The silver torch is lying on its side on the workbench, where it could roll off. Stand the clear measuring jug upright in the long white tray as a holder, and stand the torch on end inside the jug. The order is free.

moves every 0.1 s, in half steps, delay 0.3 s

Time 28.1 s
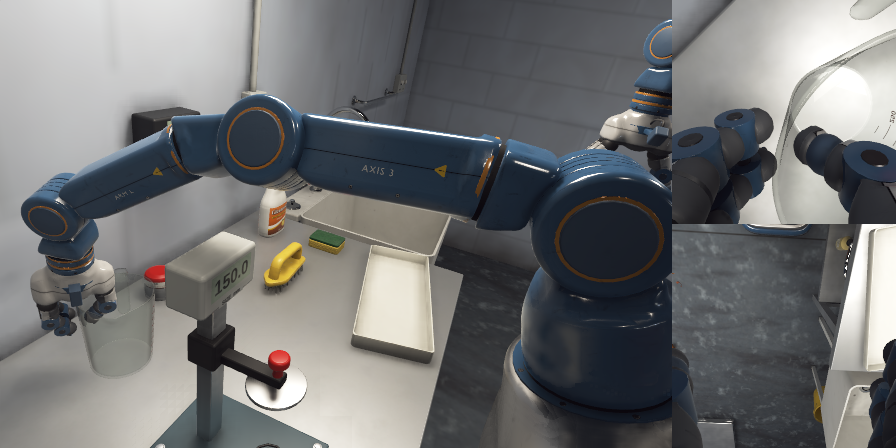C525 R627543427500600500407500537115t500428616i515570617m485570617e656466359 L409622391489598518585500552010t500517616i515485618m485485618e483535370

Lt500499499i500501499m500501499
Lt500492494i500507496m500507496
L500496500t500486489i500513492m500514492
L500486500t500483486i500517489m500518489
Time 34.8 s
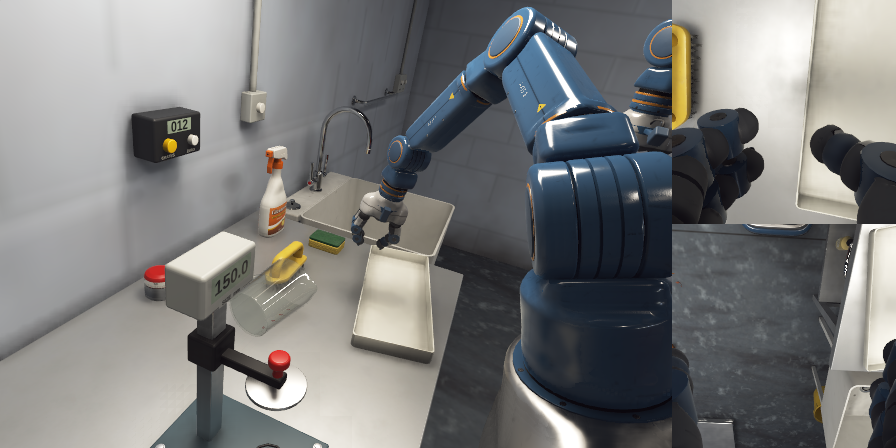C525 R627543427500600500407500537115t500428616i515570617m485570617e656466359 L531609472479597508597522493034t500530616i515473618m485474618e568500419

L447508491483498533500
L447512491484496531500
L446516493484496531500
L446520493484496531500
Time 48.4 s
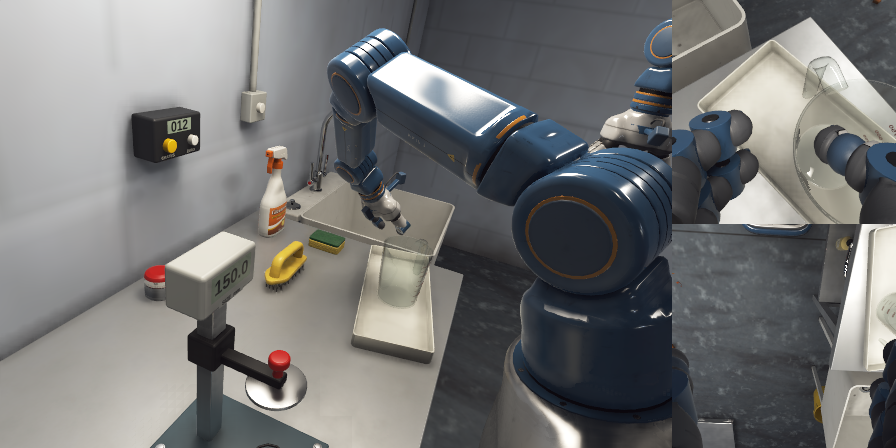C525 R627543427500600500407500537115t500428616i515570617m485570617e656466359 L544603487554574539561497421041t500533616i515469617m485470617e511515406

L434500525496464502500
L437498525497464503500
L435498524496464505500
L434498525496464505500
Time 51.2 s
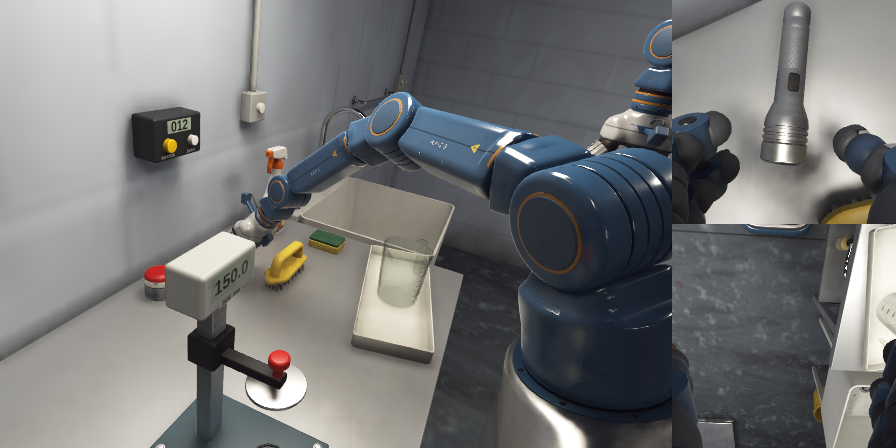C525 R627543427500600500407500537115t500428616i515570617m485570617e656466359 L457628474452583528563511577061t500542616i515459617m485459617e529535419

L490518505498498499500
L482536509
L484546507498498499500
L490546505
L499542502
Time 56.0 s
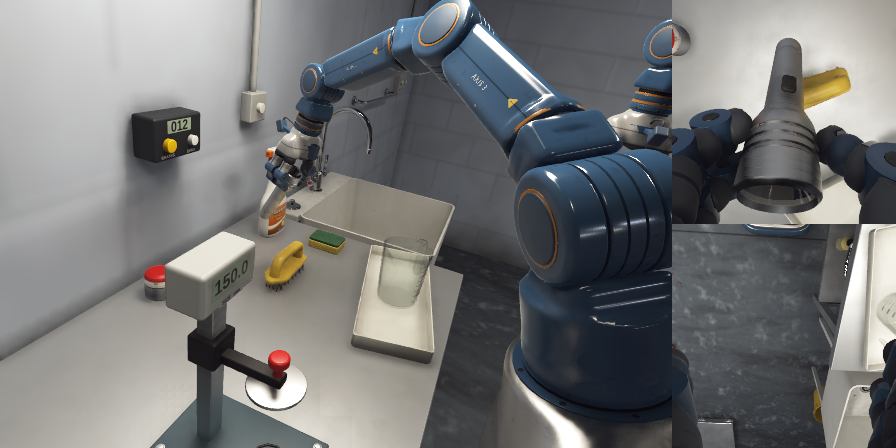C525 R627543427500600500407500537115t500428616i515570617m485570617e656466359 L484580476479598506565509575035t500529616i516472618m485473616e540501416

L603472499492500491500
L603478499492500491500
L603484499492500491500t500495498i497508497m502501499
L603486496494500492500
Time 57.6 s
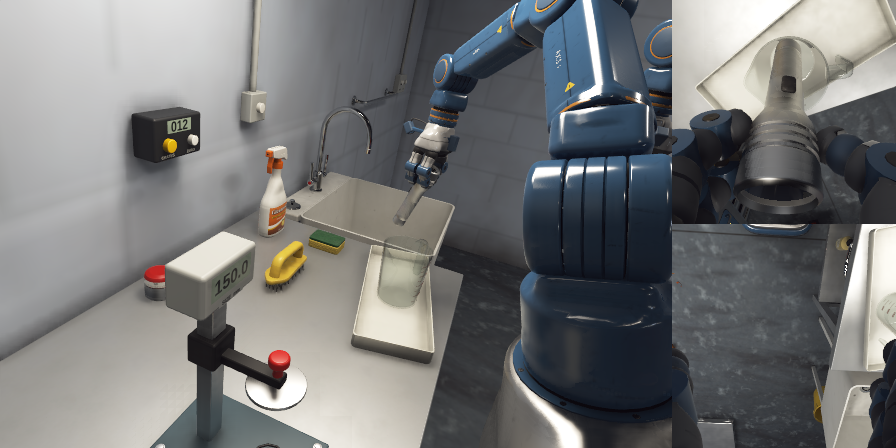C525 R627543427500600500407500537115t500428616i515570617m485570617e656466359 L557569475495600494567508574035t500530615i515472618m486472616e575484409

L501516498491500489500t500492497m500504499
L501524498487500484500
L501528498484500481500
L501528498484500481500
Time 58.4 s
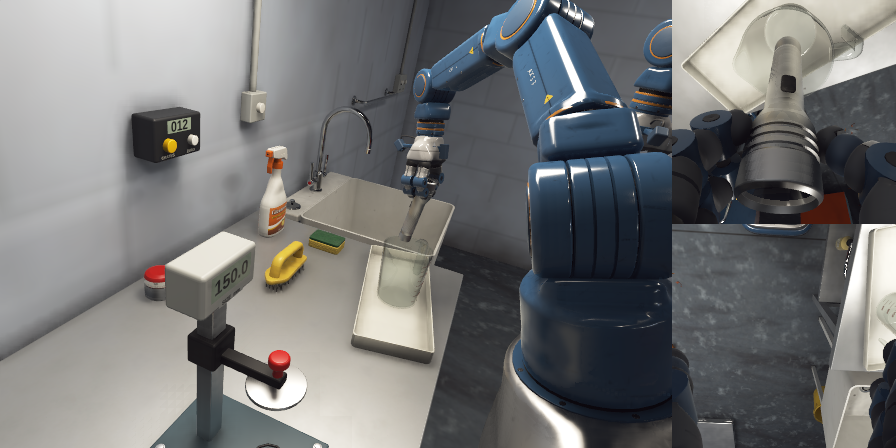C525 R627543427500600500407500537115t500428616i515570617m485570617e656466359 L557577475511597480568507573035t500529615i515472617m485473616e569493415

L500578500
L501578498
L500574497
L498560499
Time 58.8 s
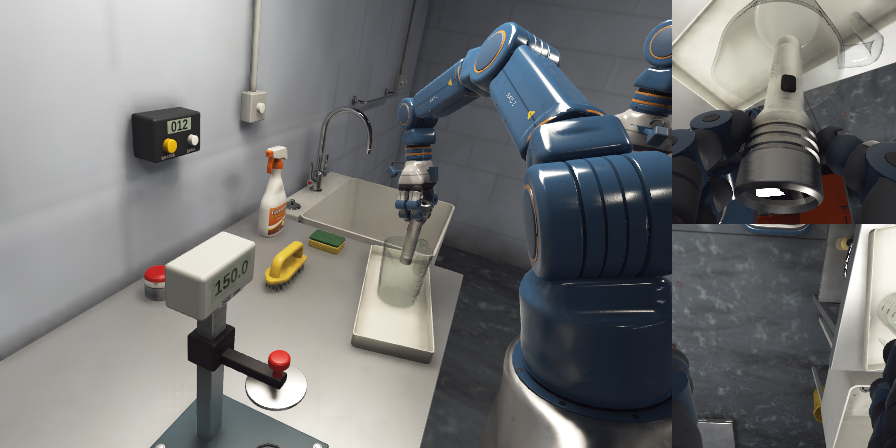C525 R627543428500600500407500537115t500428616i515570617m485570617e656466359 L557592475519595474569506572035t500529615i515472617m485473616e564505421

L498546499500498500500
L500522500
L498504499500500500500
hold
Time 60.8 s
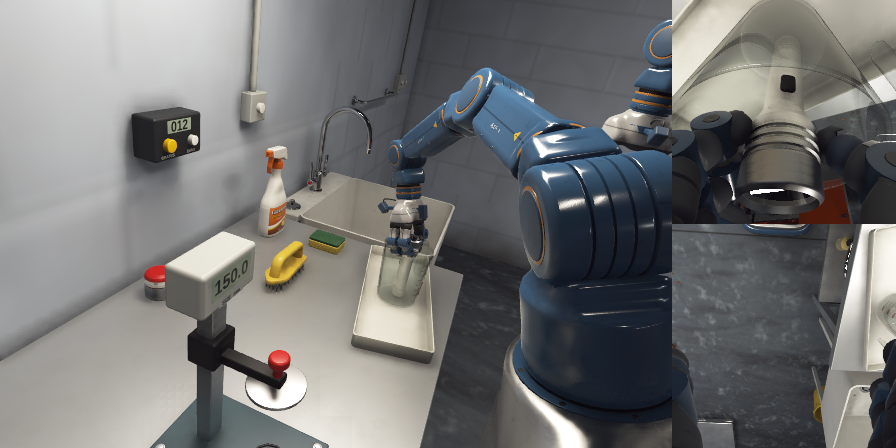C525 R627543428500600500407500537115t500428616i515570617m485570617e656466359 L557613475521594474568506573035t500530616i515472617m485473616e563521425

hold
L500500500t500495499i499506498m501502500
Lt500499500i500501500m500501500
Lt500501500i500499500m500499500
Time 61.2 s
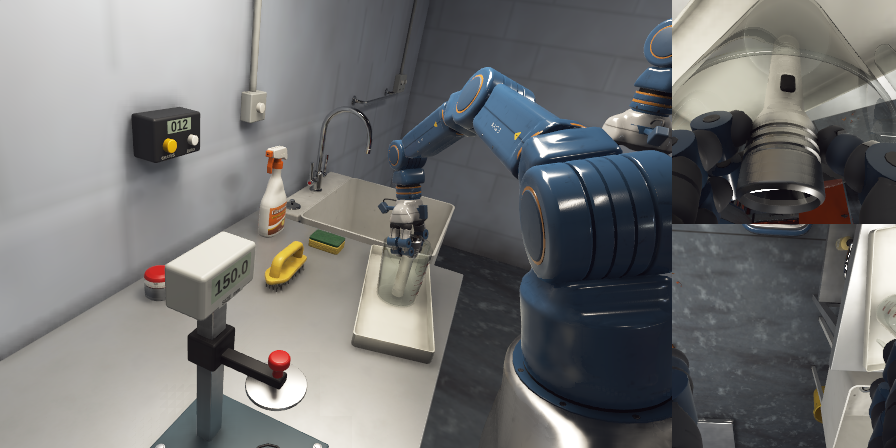C525 R627543427500600500407500537115t500428616i515570617m485570617e656466359 L557613475520594473568506573035t500530616i515472617m485473616e563521425

Lt500502500i500499500m500498500
Lt500502500i499498500m500497500
Lt500503500i499498500m500497500
Lt500508499i500492499m500492500
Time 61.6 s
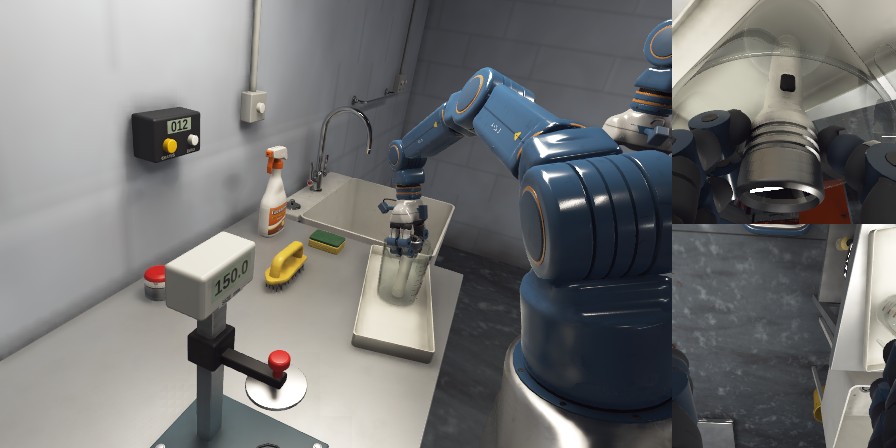C525 R627543427500600500407500537115t500428616i515570617m485570617e656466359 L557613475520594474568506573037t500531616i515471618m485472617e563521425

Lt500509500i500493500
Lt500509500m500494501
Lt500507500
Lt500506500i501496500m500496501
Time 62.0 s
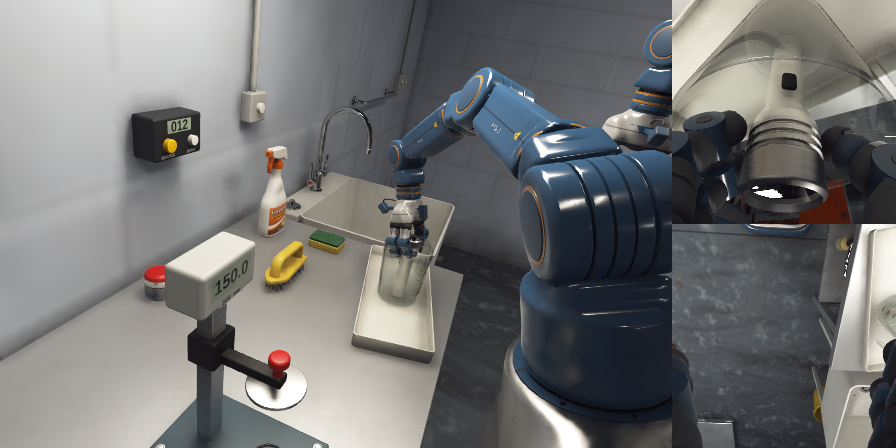C525 R627543427500600500407500537115t500428616i515570617m485570617e656466359 L557613475520594473568506573046t500535616i515467617m485467617e563521425

hold
Lt500505500i502495500m500496500
Lm500496500
Li502494500m500496500
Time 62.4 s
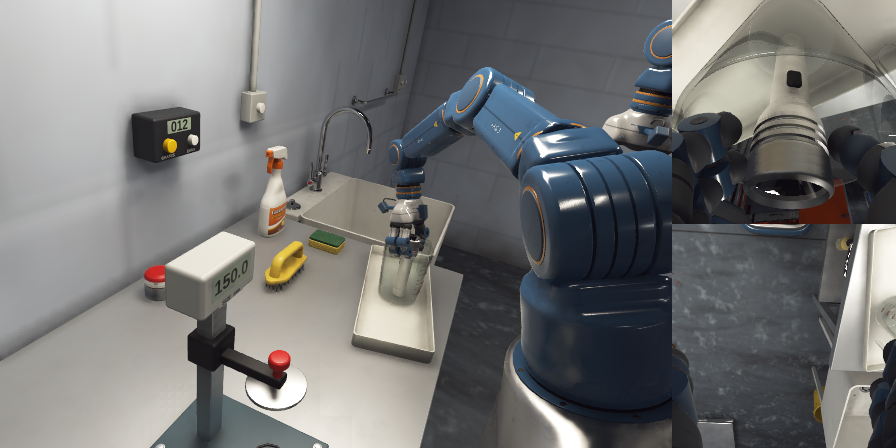C525 R627543427500600500407500537115t500428616i515570617m485570617e656466359 L557613475520594474568506573052t500539615i514465617m485465617e563521425

Lm499496501
Li502494501m499496501
L501502498t500498501i501500501m499502501
L502502501t500497500i501502500m499502500
L503500503t500494499i501505499m500506499
L503496500t500490498i500509498m500509498
L501484498
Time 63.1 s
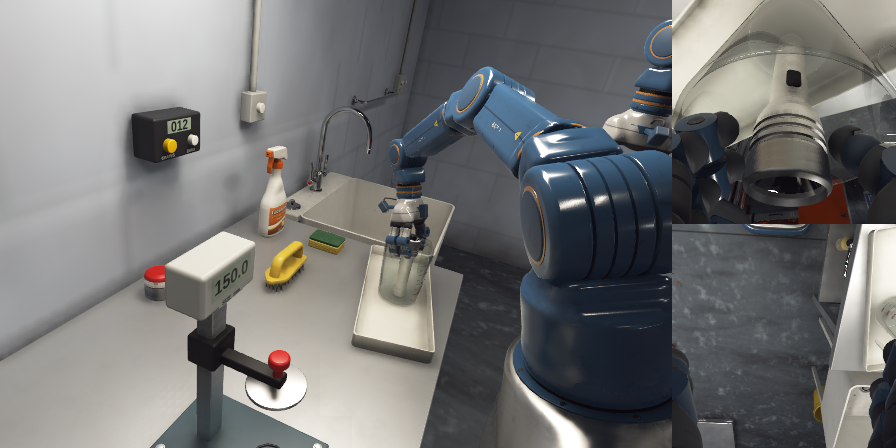C525 R627543427500600500407500537115t500428616i515570617m485570617e656466359 L558612475520594474568506573053t500539616i514463617m485463618e563521425

L498470499t500502501i500498501m500499500
L498460499t500510502i500491501m500491501
L500454500t500514501i500488501m500489501
L500444500t500508501i500492501
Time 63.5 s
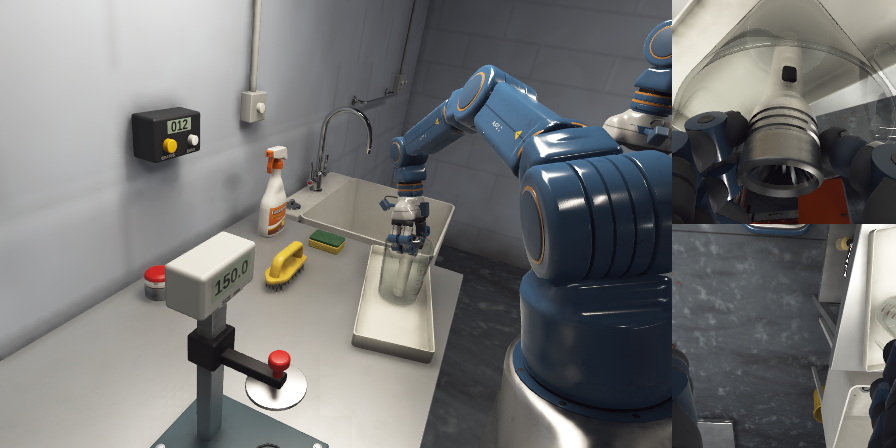C525 R627543427500600500407500537115t500428616i515570617m485570617e656466359 L558610475520594474568506573038t500531614i515470616m485470616e563520425

L500434497i500496500
L505426485t500502500i500496500m500496500
L507426467t500506500i500493500m500493500
L508436457i500494500
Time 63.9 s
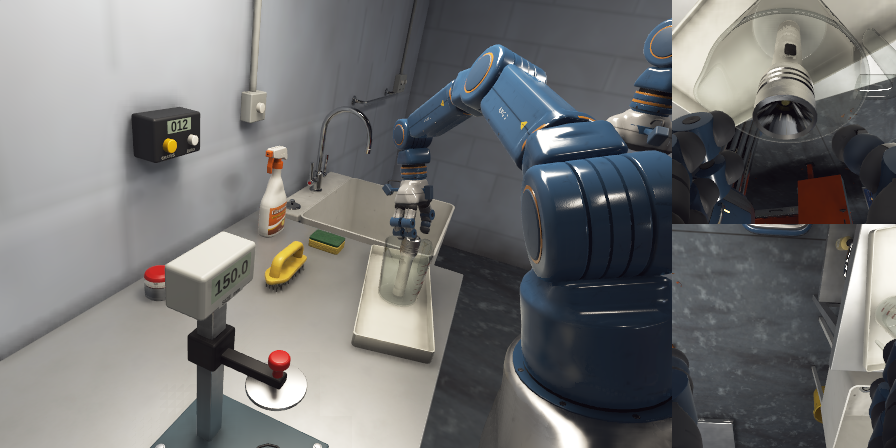C525 R627543427500600500407500537115t500428616i515570617m485570617e656466359 L558599475520594474568506573059t500542616i515460618m485461617e563513423

L507454464
L505472475
hold
L498498499
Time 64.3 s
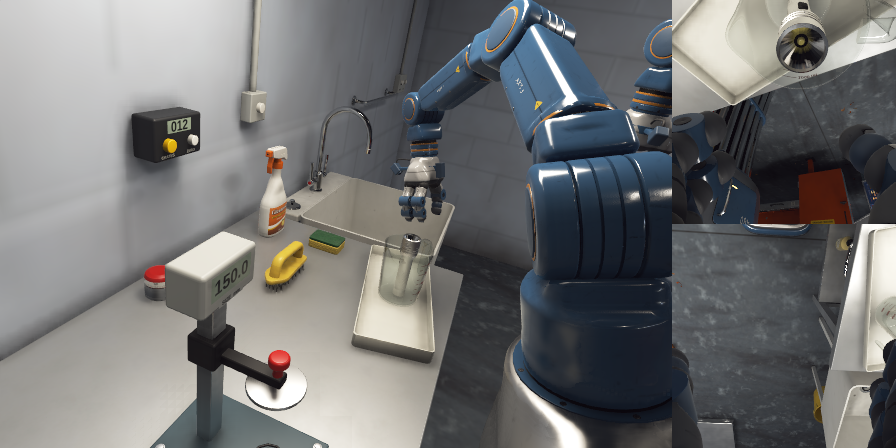C525 R627543427500600500407500537115t500428616i515570617m485570617e656466359 L559584468520594474568505573069t500547616i515455618m485455617e565497418

hold
hold
hold
hold
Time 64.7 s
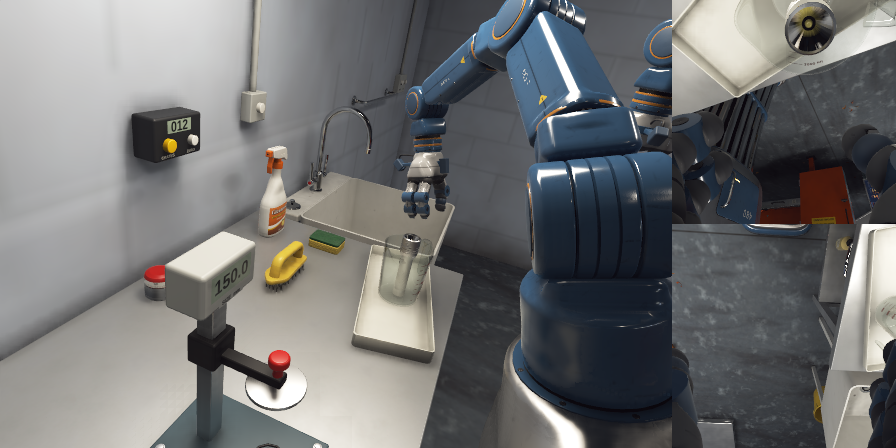C525 R627543428500600500407500537115t500428616i515570617m485570617e656466359 L560582467520594473568506573072t500548616i515454617m485454617e566492415

hold
hold
hold
hold
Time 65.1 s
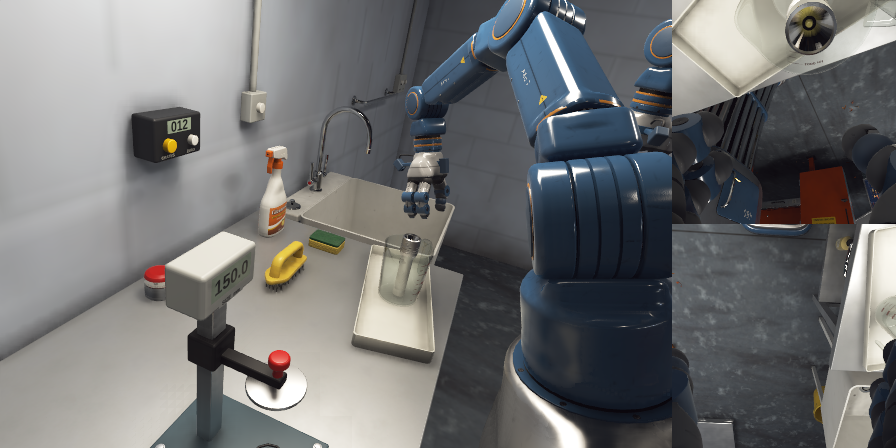C525 R627543427500600500407500537115t500428616i515570617m485570617e656466359 L560582466520594473568506573072t500548616i515454617m485454617e566493416

hold
hold
hold
hold
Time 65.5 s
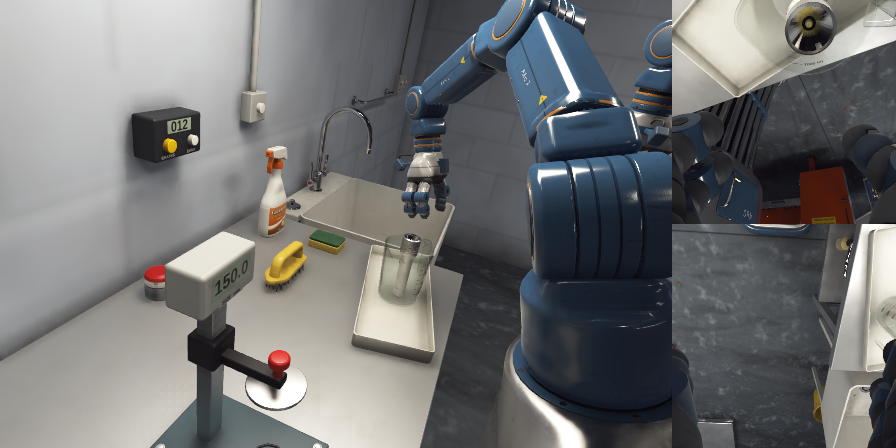C525 R627543427500600500407500537115t500428616i515570617m485570617e656466359 L560582466520594473568506573072t500548616i515454617m485454617e566493416

done
